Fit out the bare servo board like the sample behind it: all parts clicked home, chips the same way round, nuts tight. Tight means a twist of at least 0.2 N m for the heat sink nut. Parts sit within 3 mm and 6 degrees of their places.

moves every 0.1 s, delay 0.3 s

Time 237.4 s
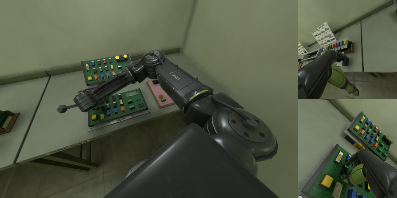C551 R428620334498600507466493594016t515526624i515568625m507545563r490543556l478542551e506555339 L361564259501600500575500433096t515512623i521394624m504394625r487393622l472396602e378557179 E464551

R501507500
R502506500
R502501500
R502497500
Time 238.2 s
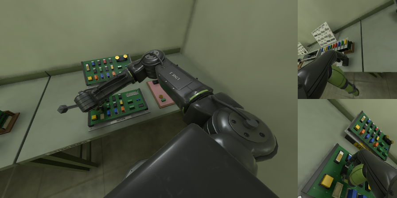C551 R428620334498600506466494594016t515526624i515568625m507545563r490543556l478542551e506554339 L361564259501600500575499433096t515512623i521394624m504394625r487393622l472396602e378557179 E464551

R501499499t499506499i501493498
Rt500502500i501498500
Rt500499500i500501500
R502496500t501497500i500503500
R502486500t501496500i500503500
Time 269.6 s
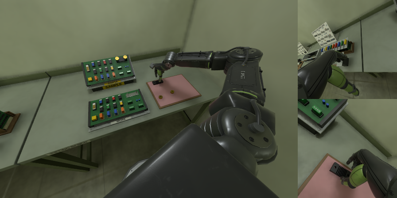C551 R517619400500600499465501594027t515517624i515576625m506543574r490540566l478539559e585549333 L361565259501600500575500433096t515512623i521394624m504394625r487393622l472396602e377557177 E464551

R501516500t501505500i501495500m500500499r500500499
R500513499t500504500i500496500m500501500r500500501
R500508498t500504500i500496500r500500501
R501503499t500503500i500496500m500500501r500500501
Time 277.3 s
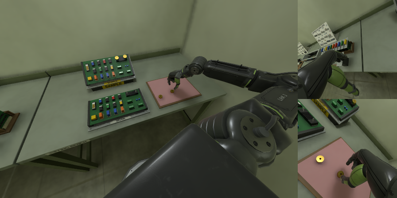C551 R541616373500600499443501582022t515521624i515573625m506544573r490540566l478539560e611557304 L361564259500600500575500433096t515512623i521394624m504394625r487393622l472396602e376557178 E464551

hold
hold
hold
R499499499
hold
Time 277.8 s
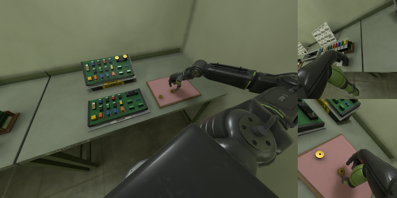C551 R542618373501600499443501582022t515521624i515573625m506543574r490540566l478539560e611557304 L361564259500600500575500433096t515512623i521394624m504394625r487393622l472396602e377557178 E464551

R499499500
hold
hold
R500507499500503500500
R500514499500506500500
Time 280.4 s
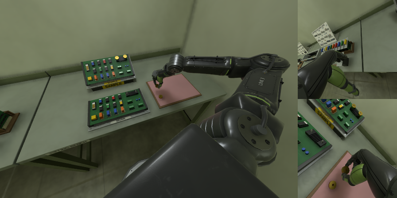C551 R507610370501600499447501585010t515529624i516564625m507544566r490540559l479540554e589548330 L361564259500600500575500433096t515512623i521394624m504394625r487393622l472396602e377557178 E464551

R460504495
R476506496
R490503498500500501500m500501499r500502499
R498501499
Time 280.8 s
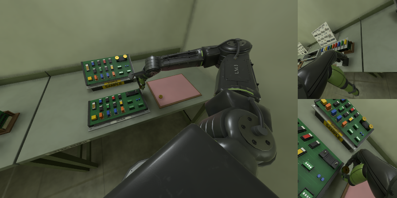C551 R482611367501600499447502585010t515529624i516564625m507544564r490541557l478541551e569544341 L361564259501600500575500433096t515512623i521394624m504394625r487393622l472396602e377557178 E464551

hold
hold
hold
hold
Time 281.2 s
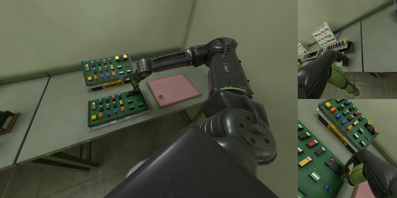C551 R478612367500600499447501585011t515529624i516564625m507545562r490543556l478542551e566545343 L361564259501600500575500433096t515512623i521394624m504394625r487393622l472396602e377557178 E464551

R502498500
R503498500
hold
R501499499
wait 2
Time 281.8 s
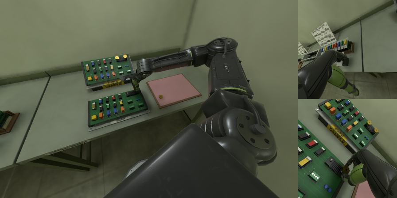C551 R478612367500600499447501585011t515529624i516564625m507545562r490543556l478542551e566545342 L361564259501600500575500433096t515512623i521394624m504394625r487393622l472396602e377557178 E464551

R501500500500502499500
R502500500501504499500
R501501499501503499500e495497501
R501503499
R501503499
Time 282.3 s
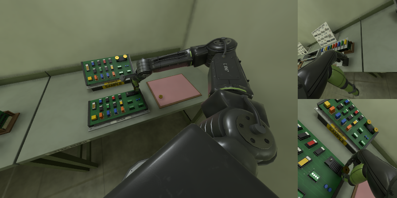C551 R478613367501600499450501586011t515529624i516564625m507545562r490543556l478542551e566545343 L361564259501600500575500433096t515512623i521394624m504394625r487393622l472396602e377557178 E464551

R501502500
Rt502511498i501490498
R501500499
hold
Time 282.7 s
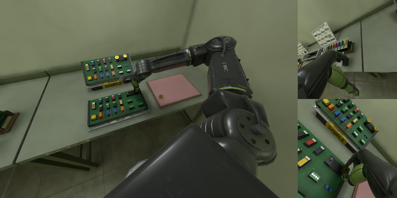C551 R478614367502600499450501587011t515529624i516564625m507545562r490543556l478542551e565544343 L361563259501600500575500433096t515512623i521394624m504394625r487393622l472396602e377557178 E464551

hold
R501501500501499501500
R501503500t501507498i501491498
R501503499501499501500t500502499i500497499
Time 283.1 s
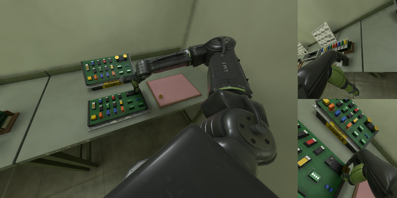C551 R478614367502600500450501587011t516530624i515565626m507545562r490543556l478542551e565544343 L361563259501600500575500433096t515512623i521394624m504394625r487393622l472396602e377557178 E464551

R501501499t500499500i500501500
R501500499499500500500t500497500i500504500
R501499499498500500500t500495500i500505500
R504499495t499492500i500508500m500499505r500498504l500498504
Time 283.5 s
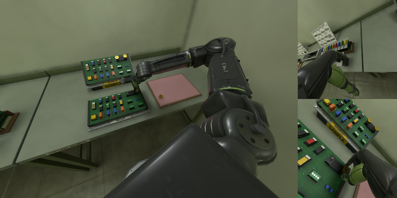C551 R478615367500600501449499586012t516528624i515566626m507545562r490543556l478542551e565545343 L361563259501600500575500433096t515512623i521394624m504394625r487393622l472396602e377557178 E464551

R508500492i500505500m500498507r500499503l500499503
R514500493m500498507r500498507l501498505
R518500496t500499500m500500506r500500504
R517500492i500495499m499500505r500500504l500500502
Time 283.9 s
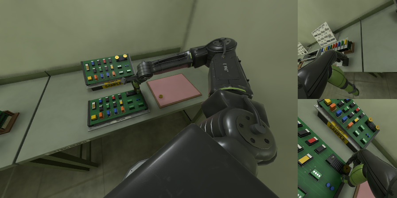C551 R480615365500600499449501586023t515521624i515575626m507544567r490542559l478540553e567545342 L361564259501600500575500433096t515512623i521394624m504394625r487393622l472396602e377557178 E464551

R512499485i501492499r500500502l500500502
R502499482i501493499m500500502r500500502
R493499483i502493499l501499502e491496504
R485499488i502495500r500499501l500500502 Le500499500
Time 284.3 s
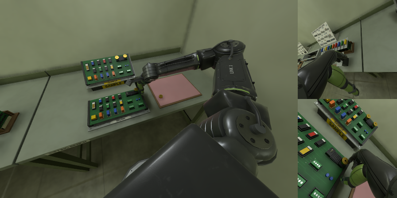C551 R486615362500600500449501586025t515520624i514577625m506543573r490541564l478540557e573546339 L361563259501600500575500433096t515512623i521394624m504394625r487393622l472396602e377557178 E464551

R481500496r500499501
R484501506i500503501r500499501l500500501e483498506
R489499515i499506501
R500500517i499507501
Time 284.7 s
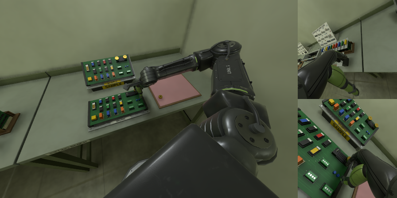C551 R481616358500600499449501586020t515520624i516567625m506543574r490540565l478539559e568546342 L361564259501600500575500433096t515512623i521394624m504394625r487393622l472396602e377557179 E464551

R509500517i498508501
R518500514i498509501
R524501508i498507501
R521501495i498498500
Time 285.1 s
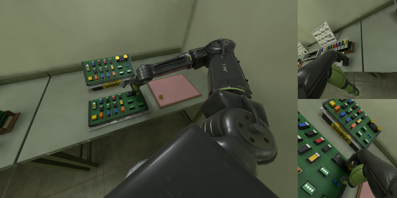C551 R479616363500600499448501585021t515520624i518570625m506543574r490540566l478539560e567546343 L361565259501600500575500433096t515512623i521394624m504394625r487393622l472396602e378557178 E464551

R514499485i499495500
R503498482i499494499
R493499483i500494499
R485499489i501495499
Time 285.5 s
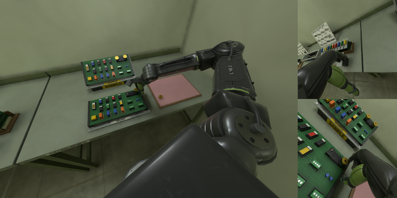C551 R486616362500600499449501586026t515520624i514579626m506543574r490540566l478539560e573547339 L361564259500600500575500433096t515512623i521394624m504394625r487393622l472396602e377557177 E464551

R480500495e480494508
R483500506i500503501e482495506
R489500515i500505501
R499500519i500508502
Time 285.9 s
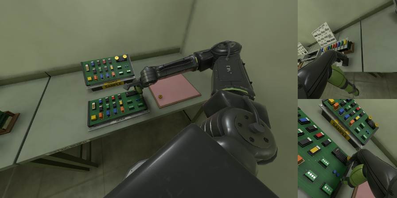C551 R481616357500600499449501586020t515520624i515568624m507543574r490540566l478539560e568546342 L361564259501600500575500433096t515512623i521394624m504394625r487393622l472396602e377557178 E464551

R509500519i499510502
R518500514i498511501
R524501508i498507500
R520500495i498498499
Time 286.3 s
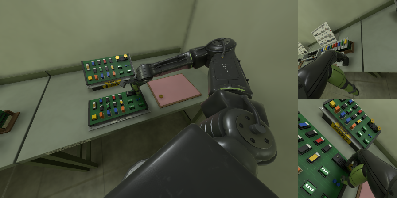C551 R480615364500600499448501585025t515520624i517577626m506543574r490540566l478539560e567545343 L361564259501600500575499433096t515512623i521394624m504394625r487393622l472396602e378557179 E464551

R512498486i499495500
R502498482i499493500
R493499483i500494500
R485499489i501493499
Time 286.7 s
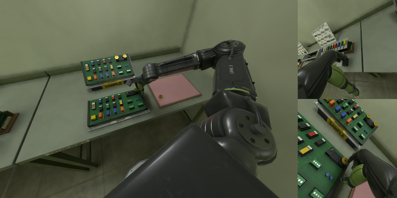C551 R486616362500600499449501586026t515520624i514579626m506543574r490540566l478539560e573546339 L361563259500600500575500433096t515512623i521394624m504394625r487393622l472396602e377557178 E464551

R480500496i501498500e480495508
R483500507
R489500515i500505501
R499501518i499506501
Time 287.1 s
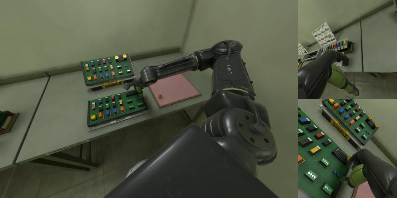C551 R481616357500600499449501586020t515520624i515568624m507543574r490540566l478539560e568546342 L361564259501600500575500433096t515512623i521394624m504394625r487393622l472396602e377557179 E464551

R509500519i499509501
R518500514i498510501
R524501508i498507500
R521501495i498498499
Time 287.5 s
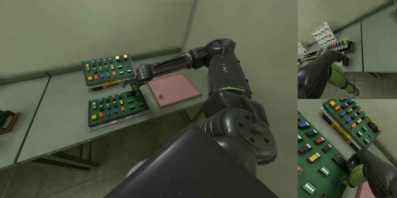C551 R479616363500600499447501585021t515520624i517570625m506543574r490540566l478539560e567546343 L361564259501600500575500433096t515512623i521394624m504394625r487393622l472396602e378557179 E464551

R514499486i499494499
R502499483i499494500
R493499484i500493500
R485499489i501495500
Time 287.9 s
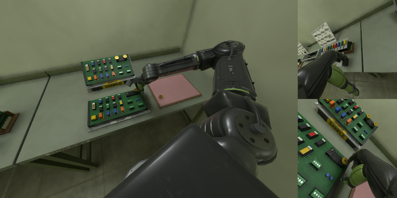C551 R486616361500600499449501586025t515520624i514578625m506543574r490540566l478539560e573547339 L361564259500600500575500433096t515512623i521394624m504394625r487393622l472396602e377557178 E464551

R481500496i501498500e479494508
R483500507e482495506 Le500501501
R489500515i500504501
R500501518i499506501
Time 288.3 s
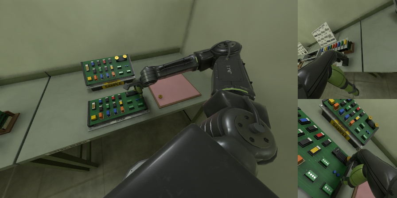C551 R480617358500600499449501586021t515520624i515568625m507543574r490540566l478539560e568547342 L361565259500600500575500433096t515512623i521394624m504394625r487393622l472396602e377557178 E464551

R509499519i499509501
R517500515i498510501
R524500509i498508500
R522500496i498499499
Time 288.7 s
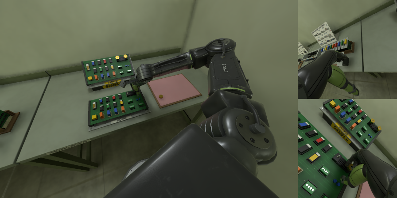C551 R479616362500600499447501585021t515520624i518570625m506543574r490540566l478539560e567546343 L361564259501600500575500433096t515512623i521394624m504394625r487393622l472396602e378557179 E464551

R514499486i498494499
R502499483i499494500
R493499483i500493500
R485499489i501494500
